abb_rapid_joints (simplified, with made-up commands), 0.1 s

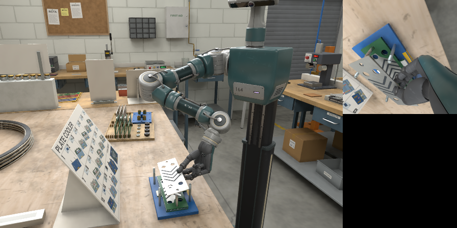R joints 78 20 -112 119 31 -92 -56, 476 -10 91, 95 -21 -24, -22 11 -97, 0, tips 15 40 124, 24 52 125, 6 53 125, -10 43 56, -22 42 51. Torso joints 813. Base. Camera 1009 478 545, -67 -67 -32, -71 71 0
MoveAbsJ [77.5,20.1,-111.8,119.4,30.6,-92.2,-56.1], v10, fine, tool0;
g_MoveTo 0.0;
Set_thumb [14.8,40.4,123.7];
Set_index [23.5,52.4,125.3];
Set_middle [5.9,52.8,124.8];
Set_ring [-10.3,43.4,55.6];
Set_little [-22.0,42.2,51.0];
Set_torso [813.4];
Set_base [0.0,0.0,0.0];

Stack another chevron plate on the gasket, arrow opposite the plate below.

MoveAbsJ [77.2,20.2,-112.3,119.3,29.6,-92.1,-55.8], v20, fine, tool0;
Set_thumb [16.1,54.4,118.5];
Set_index [22.1,45.1,122.6];
Set_middle [5.5,46.0,121.5];
Set_ring [-10.5,43.7,55.3];
Set_little [-21.4,41.3,50.7];
Set_base [0.1,0.0,0.0];
